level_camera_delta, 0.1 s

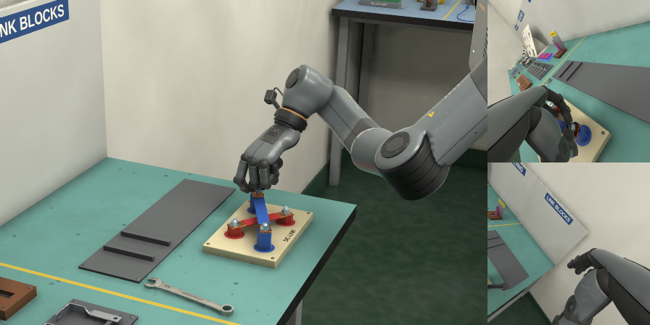R 102 266 1654, 0 100 0, -100 0 9, 96, tips 17 -13 122, 29 106 124, 6 107 125, -18 107 121. L 43 661 1421, -2 100 1, 69 1 72, 3, tips 17 -32 107, 25 -59 109, 6 -45 63, -14 -43 57. Camera 719, 1 39 92, 100 -2 0

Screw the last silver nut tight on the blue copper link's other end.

R500500500500500500500 L500503500500497500497t501493497i500506497m500500501r500500500
